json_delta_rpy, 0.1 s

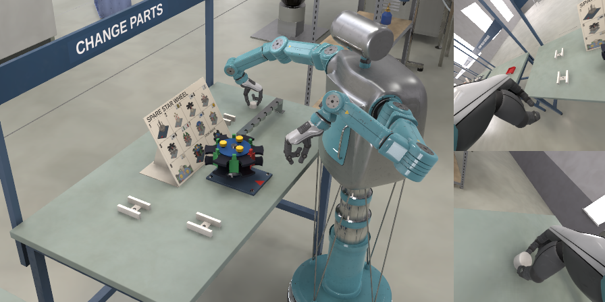R 234 -672 23, 0 0 -100, -97 26 0, 15, tips 15 25 124, 17 66 125, 7 44 72. L 402 300 347, 0 0 -100, -100 0 0, 6, tips 15 -32 124, 16 -62 125, 6 -44 74. Base. Camera 1003 1709 1348, -22 -81 -54, -97 25 1

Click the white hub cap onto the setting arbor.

{"right": {"grip": 0.00, "middle": {"middle_x": 0.0, "middle_y": 0.0, "middle_z": -1.1}}}
